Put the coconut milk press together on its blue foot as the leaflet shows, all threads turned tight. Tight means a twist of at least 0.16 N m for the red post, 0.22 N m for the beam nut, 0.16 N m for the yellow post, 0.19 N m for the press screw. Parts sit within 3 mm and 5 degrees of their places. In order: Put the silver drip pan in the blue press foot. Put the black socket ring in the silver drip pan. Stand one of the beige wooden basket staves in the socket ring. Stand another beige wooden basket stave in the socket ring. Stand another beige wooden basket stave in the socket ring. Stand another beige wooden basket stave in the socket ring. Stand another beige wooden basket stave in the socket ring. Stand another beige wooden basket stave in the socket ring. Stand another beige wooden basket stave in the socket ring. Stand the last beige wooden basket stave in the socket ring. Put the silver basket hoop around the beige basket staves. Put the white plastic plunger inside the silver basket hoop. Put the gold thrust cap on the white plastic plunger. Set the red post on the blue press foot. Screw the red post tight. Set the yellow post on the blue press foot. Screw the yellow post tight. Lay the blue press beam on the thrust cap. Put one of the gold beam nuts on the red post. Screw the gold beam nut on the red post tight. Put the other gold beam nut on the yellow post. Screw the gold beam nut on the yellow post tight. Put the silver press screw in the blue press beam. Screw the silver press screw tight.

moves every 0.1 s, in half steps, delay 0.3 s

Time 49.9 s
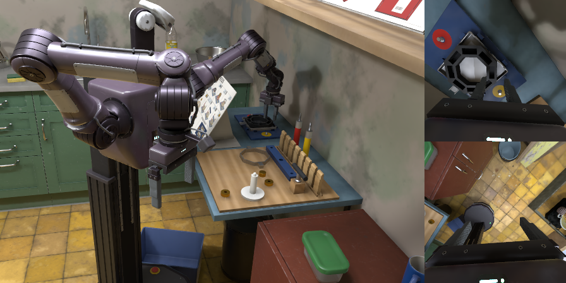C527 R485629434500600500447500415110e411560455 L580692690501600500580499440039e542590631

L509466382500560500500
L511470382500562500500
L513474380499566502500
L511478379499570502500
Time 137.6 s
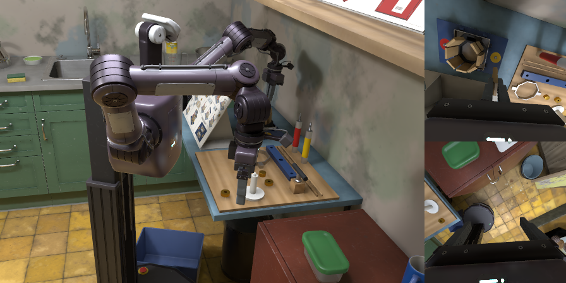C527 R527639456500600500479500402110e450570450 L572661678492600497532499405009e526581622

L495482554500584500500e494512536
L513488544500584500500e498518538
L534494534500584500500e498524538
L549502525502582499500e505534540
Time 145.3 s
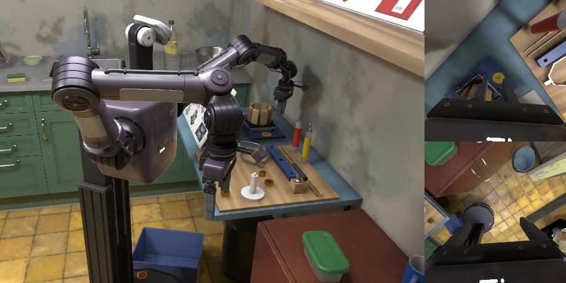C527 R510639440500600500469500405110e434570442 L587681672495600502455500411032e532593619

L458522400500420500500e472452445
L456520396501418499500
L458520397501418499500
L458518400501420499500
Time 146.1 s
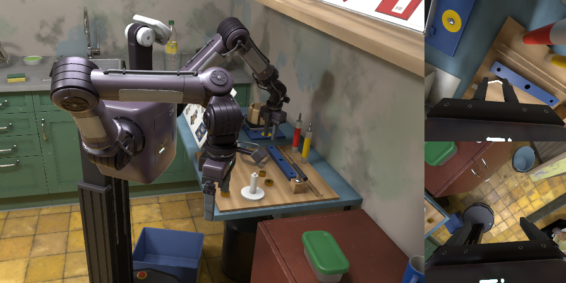C527 R510639440500600500469500405110e434570442 L571690631498600499571500430032e521574595

L469512420500420500500e483510422
L474512430500432500500e482506447
L479514447500444500500
L487516465500462500500
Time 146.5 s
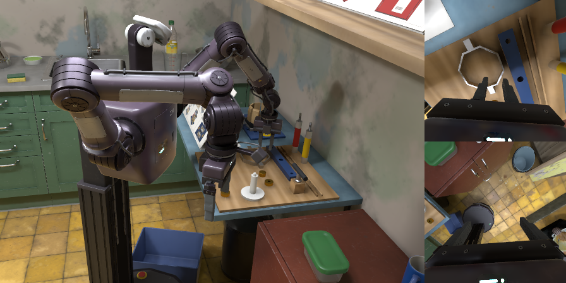C527 R510640439500600500469500405110e434570442 L564694611500600499599500484032e518574576

L493520482500480500500
L496516493500490500500
L497508497
hold
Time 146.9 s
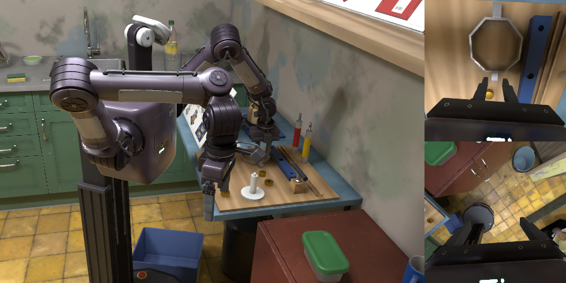C527 R510639439500600500469500405110e434570442 L560697600500600500598500520032e514574567

hold
hold
hold
hold
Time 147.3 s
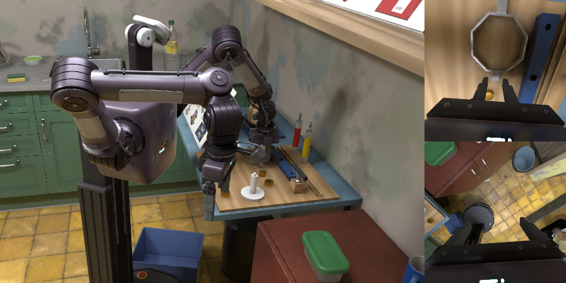C527 R510640439500600500469500405110e434570442 L560699599500600500597500523032e515575567

hold
hold
L500500503
hold
L500500503
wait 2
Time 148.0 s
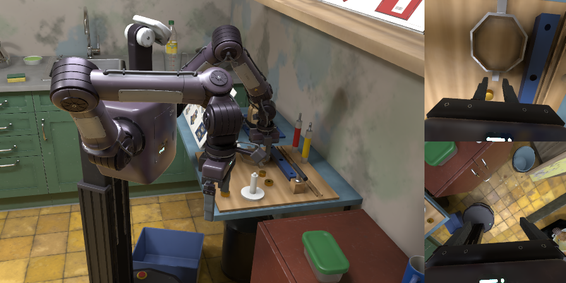C527 R510640439500600500469500405110e434570442 L560699599500600500597500523032e515575567

L497516503500498500500
L499534504
L501538504
L500532503
L499520501
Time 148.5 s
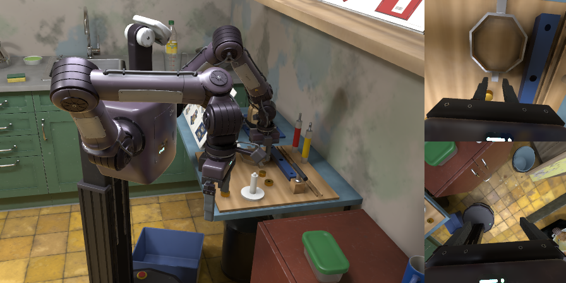C527 R510639439500600500469500405110e434570442 L560701599500600500597500524032e516576568

hold
hold
hold
L499498501499500501468
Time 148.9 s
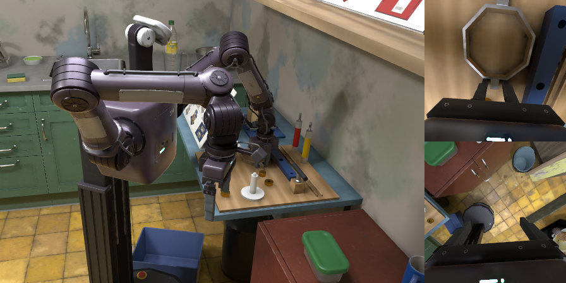C527 R510640439500600500469500405110e434570442 L560708600500600500597500524032e521580568

hold
hold
hold
hold
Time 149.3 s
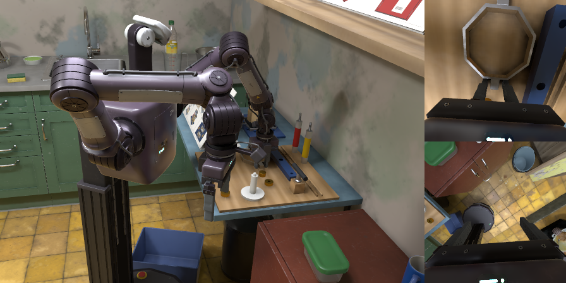C527 R510640439500600500469500405110e434570442 L560708600500600500597500524032e521580569

hold
L499494501
L500470503
L502444510501500499500
L508428532500500497500
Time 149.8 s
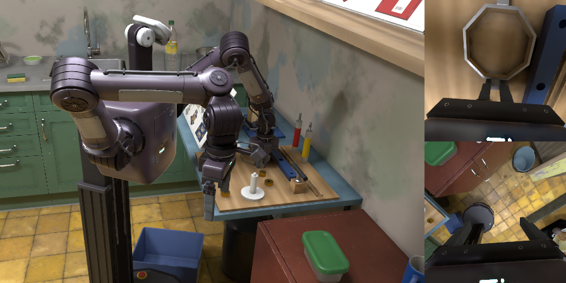C527 R510640439500600500469500405110e434570442 L560708600499600500597501524018e521580569

L515424556499500496500
L522428580497500494500
L527434596496502496500
L523442606496502496500
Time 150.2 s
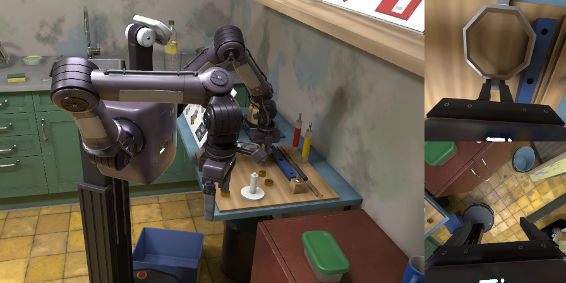C527 R510640439500600500469500405110e433570442 L561697603501600499597499524018e516575570

L517448611496500493500
L512456614497500492500e507496579
L509466614498500493500e507502582
L509472617499500496500
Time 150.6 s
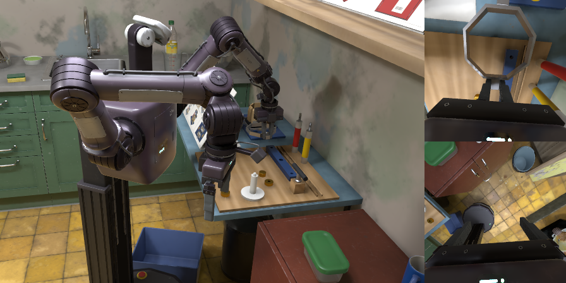C527 R510639439500600500469500405110e434570442 L567683623505600495597497523017e515570582

L510478619499500496500
L512482620
L510484619500498497500
L507488607500498497500
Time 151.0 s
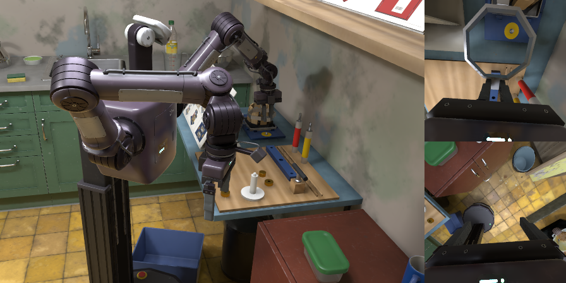C527 R510639440500600500469500405110e434570442 L570675649509599492597493523017e516571601

L507494590501500496500
L504502559
L500508528501500499500
L502506510
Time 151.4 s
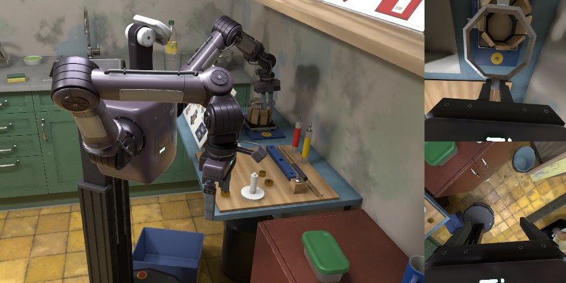C527 R510639440500600500469500405110e434570442 L572673675511599490597492524017e516577622

L500502503
hold
L496496501
hold
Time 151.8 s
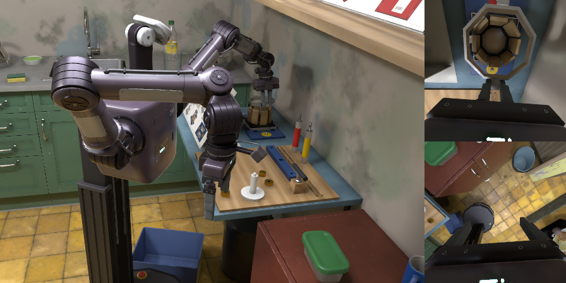C527 R510639440500600500469500405110e434570442 L573674684512599490597490523017e516582630

hold
hold
hold
hold
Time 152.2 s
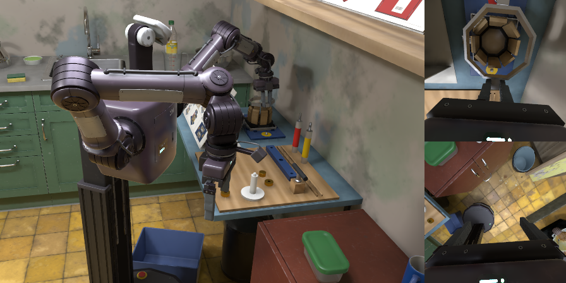C527 R510639440500600500469500405110e434570442 L573675685512599490597490523017e516583631

hold
hold
L496494496
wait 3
L494504500
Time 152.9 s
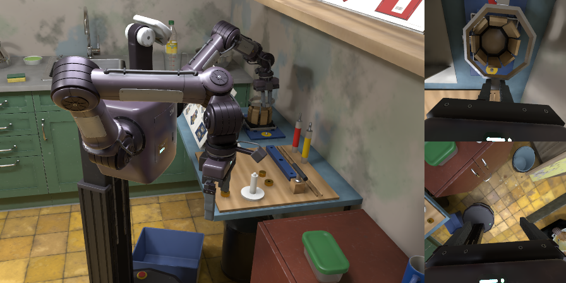C527 R510639440500600500469500405110e434570442 L573675684512599490597490524017e516582630

L493510499
L493516499
L496518499
L499516499
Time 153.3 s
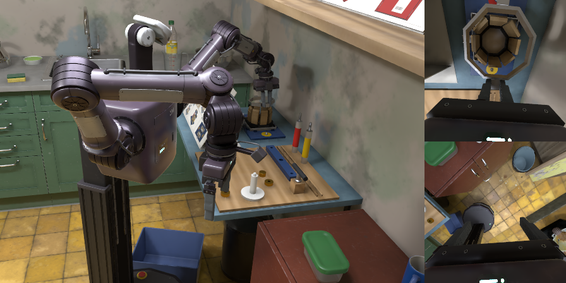C527 R510639440500600500469500405110e434570442 L573675684512599490597490523017e516582630

L499512499
L497510500504500501500
L497510500504500504500
L499508499506500506500
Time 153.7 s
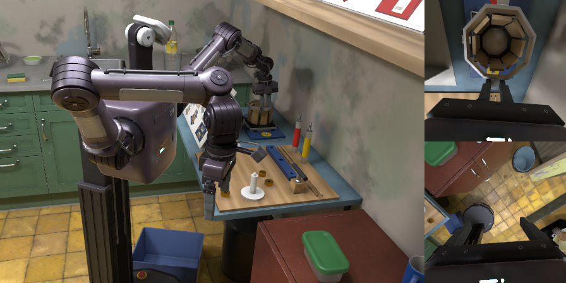C527 R510639440500600500469500405110e434570442 L573680684512599490597490524017e518584631

L499510499506500508500
L500512500506500508500
L500512500504500507500
L499510499504500504500
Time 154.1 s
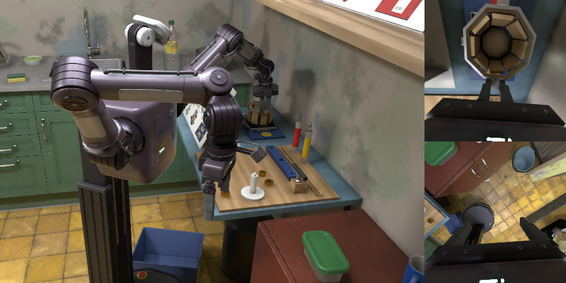C527 R510639440500600500469500405110e434570442 L573682684510599493597492523017e520585629

L497508500506500506500
L497508500503500506500
L497506497501500504500
hold
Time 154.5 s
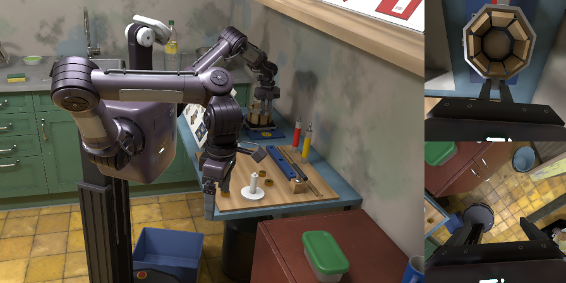C527 R510639440500600500469500405110e434570442 L573685684504600496597497524017e523587627

L499500499501502501500
hold
L499498499500500500500
hold
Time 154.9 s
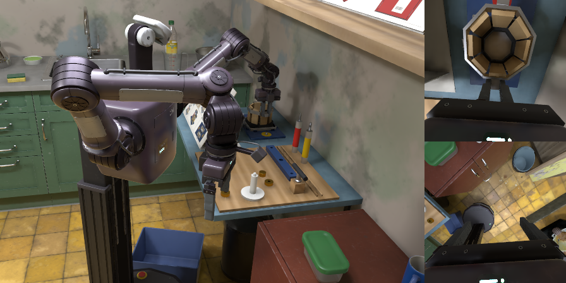C527 R510639440500600500469500405110e434570442 L573687684501600499597499524017e525588626

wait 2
L499500499499500499540
L499500499499502499540
L499500499500502500540
L499500499500500500540
L499498499499500499540
L497498500499500499540
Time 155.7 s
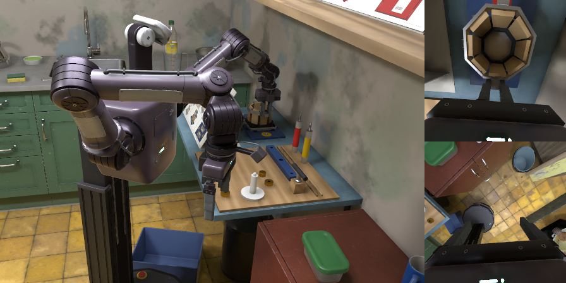C527 R510639440500600500469500405110e434570442 L573687684500600499597500524018e525589626

L496496499500500500540
L496496499500500500540
L497498497500500500540
L497498497500500500540
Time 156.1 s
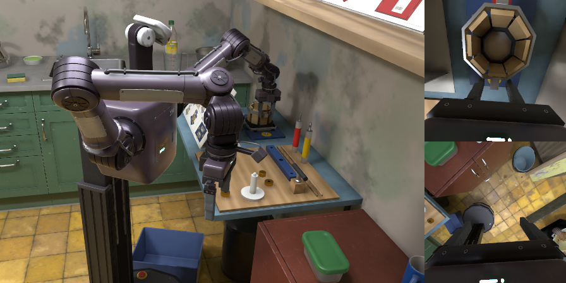C527 R510639440500600500469500405110e434570442 L573687684500600499597500524054e525589626

hold
hold
L497498500
hold
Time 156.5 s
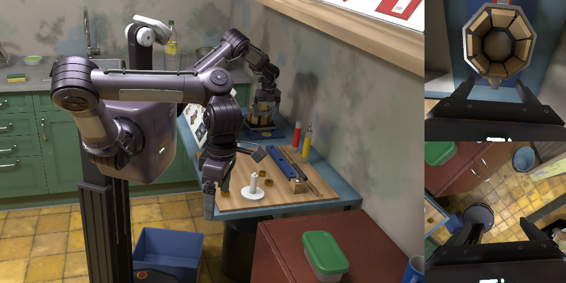C527 R510639440500600500469500405110e434570442 L573687684500600499597500524099e525589626

L497480500
L497450503
L490444524
L481468560
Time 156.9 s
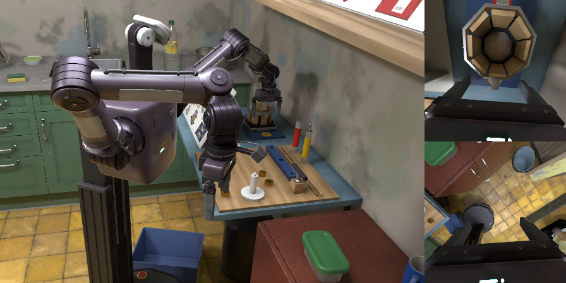C527 R510639440500600500469500405110e434570442 L573687684500600498597500524110e525589626

L477492575501500501500
L481502565
L488502544501500499500
L492498523
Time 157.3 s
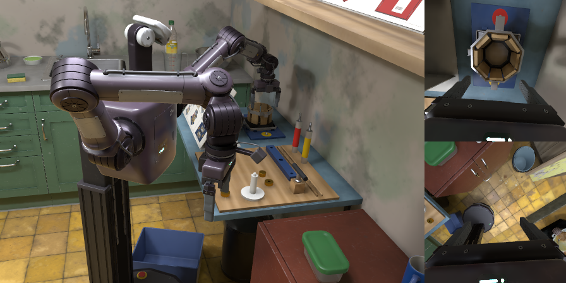C527 R510640439500600500469500405110e434570442 L571678693500600499597500524110e521588630

L496494507
hold
hold
L497500500
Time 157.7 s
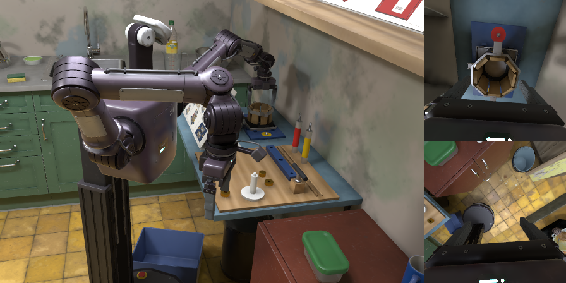C527 R510639440500600500469500405110e434570442 L569679702500600499597500524110e519592638

hold
hold
hold
L496508499
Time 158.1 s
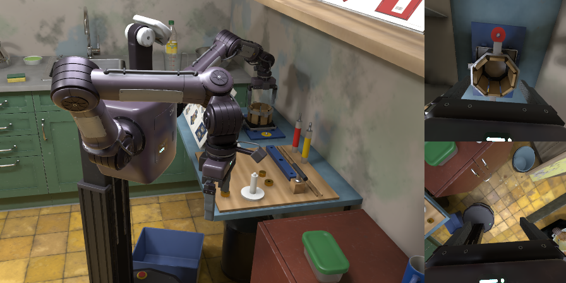C527 R510639440500600500469500405110e434570442 L569679702500600500597500524110e519592638

L494518500500498500500
L494520500
L499516499
L499510499
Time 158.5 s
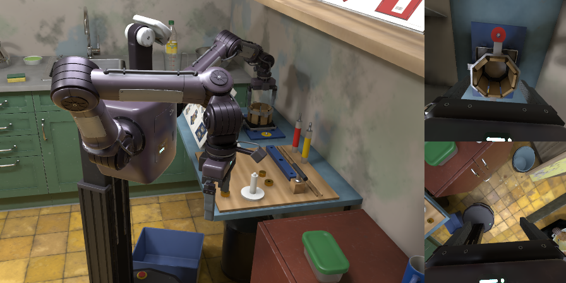C527 R510639440500600500469500405110e434570442 L569680702500600500597500524110e519593638

L499504499
L500504500
L500506503
L500508503500500500500
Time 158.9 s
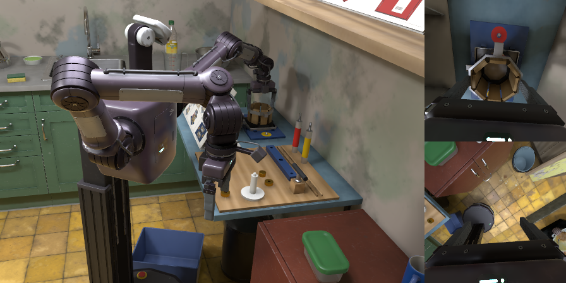C527 R510639440500600500469500405110e434570442 L569683703500600500597500525110e520594638

L500510503
hold
hold
L499504501
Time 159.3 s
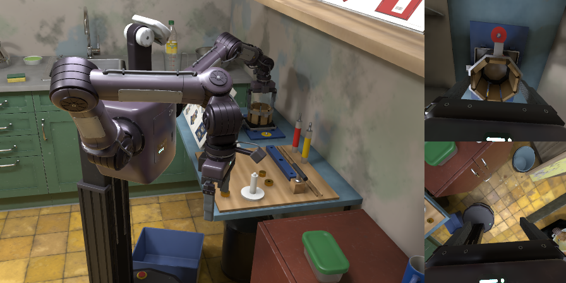C527 R510640439500600500469500405110e434570442 L569683703500600500597500524110e520595639

L499496501
L499484501
L500474500
L497474497
L494482497
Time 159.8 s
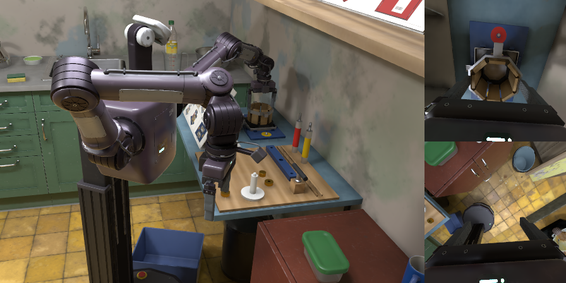C527 R510640440500600500469500405110e434570442 L569683703500600500597500525110e520595639

hold
hold
hold
L499498499
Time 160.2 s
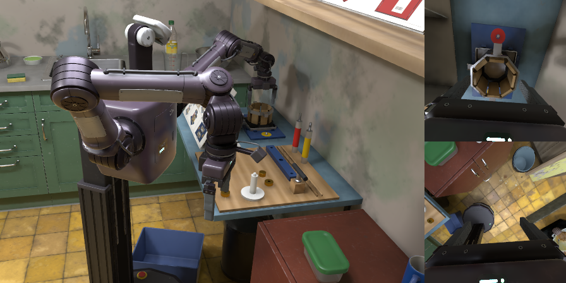C527 R510639440500600500469500405110e434570442 L569679703500600500597500525110e519593639

hold
hold
hold
hold
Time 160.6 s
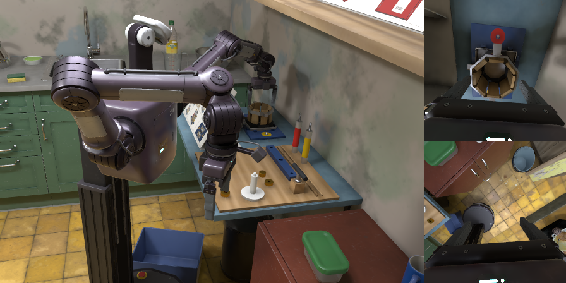C527 R510639440500600500469500405110e434570442 L569679703500600500597500525110e519593639

L497484497
L496472499
L496476499
hold
hold
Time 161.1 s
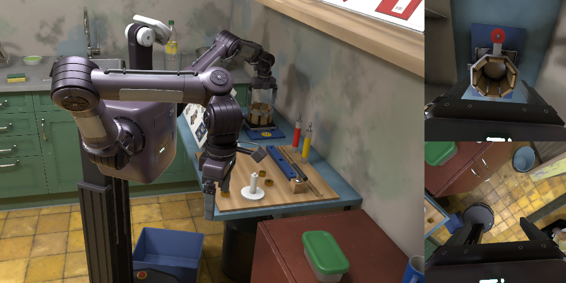C527 R510639440500600500469500405110e434570442 L569678703500600500597500525110e518593639

hold
hold
hold
R496496499 L497494497
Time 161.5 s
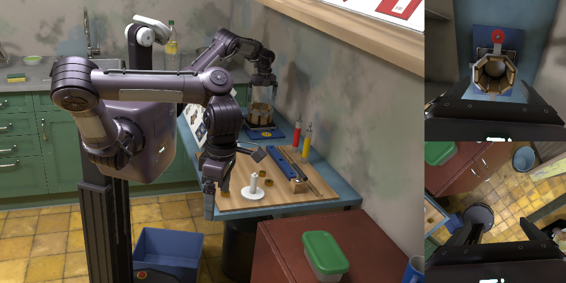C527 R510639440500600500469500405110e434570442 L569675703500600500597500524110e518592638

R496482499e504482501 L499480499e503488500
R497466497e506466500 L497464500e504470501
R497454497e504456501 L497452500e501460501
R496450499e506454506 L496448499e500458500
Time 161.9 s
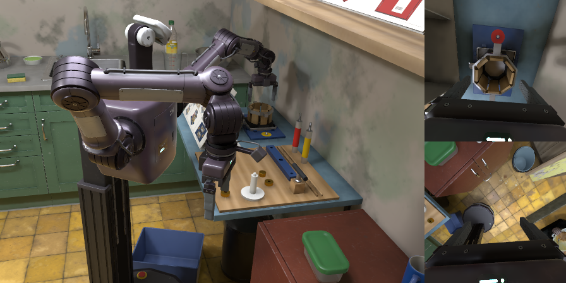C527 R510639440500600500469500405110e434570442 L569675703500600500597500525110e518591638

R497452500e506456506 L497450497e500460500
R499460499e506460503 L497458497e501464501
R497466497e504462499 L499462499e503466500
R497474497e504466493 L499472499e504468501
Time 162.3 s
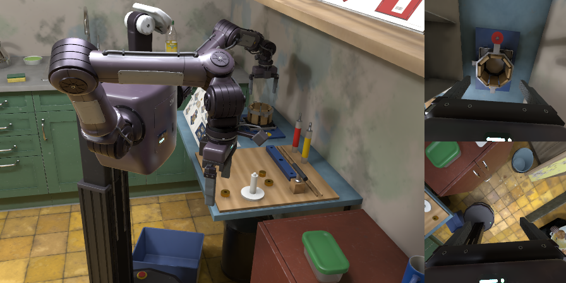C527 R510628440500600500469500405110e434561443 L569664703500600500597500525110e517583638

Re504482493 Le504484501
hold
L496498499
R497496500
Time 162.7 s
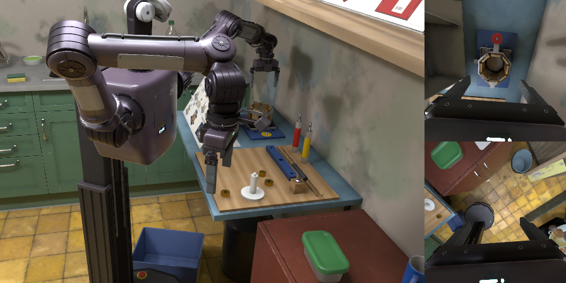C527 R510621440500600500469500405110e434553442 L569657703500600500597500525110e518574638

hold
B500499499
B498498491
B495495478
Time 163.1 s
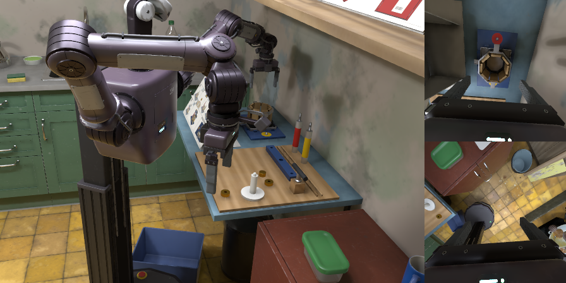C527 R510622440500600500469500405110e434553442 L569658703500600500597500525110e518574639

B492491464
B489488452
B486486442
B484484435
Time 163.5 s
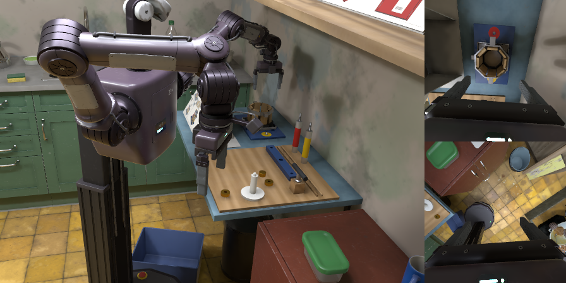C527 R504621436500600500464500407110e429553442 L575658697500600499598500520110e519574635

B483483431
B483484430
B484484431
B485485436
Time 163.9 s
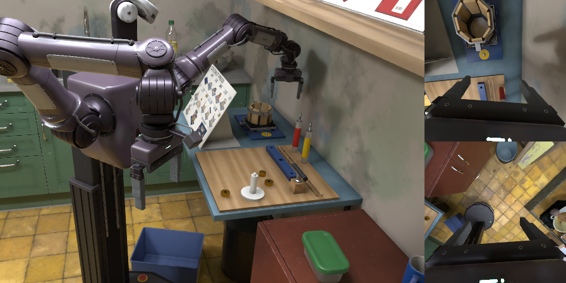C527 R473622421500600500448500415110e403553441 L592657664500600500600500501110e526573616

B487487444
B489489454
B492492466
B495495480
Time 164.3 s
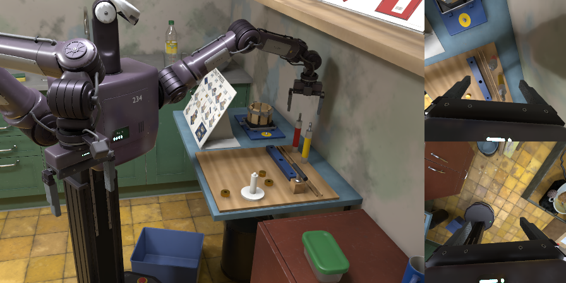C527 R438621413500600500431500427110e373552446 L604657626500600500598500481110e530574592

hold
hold
hold
hold
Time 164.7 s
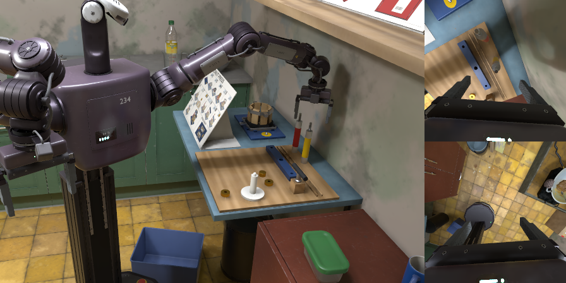C527 R422622411500600500425500434110e358553452 L606657608500600500596500472110e530574579

hold
hold
hold
hold
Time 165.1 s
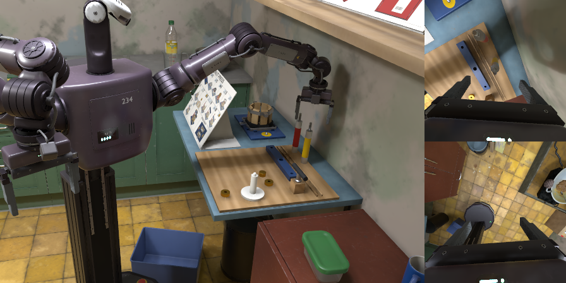C527 R423621411500600500425500434110e358552452 L607658609500600500596500472110e530574579

hold
L490494491500504500460
L480492481500510500460
L464506464500518500460
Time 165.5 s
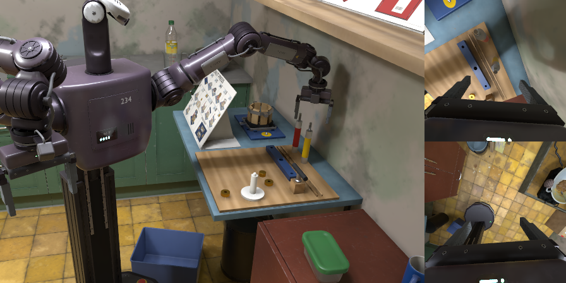C527 R423621411500600500425500434110e358553452 L606657609500600500596500472110e530574579

L451528449500524500500
L440544434500532500460
L434556426500538500460
L429556423500542500464
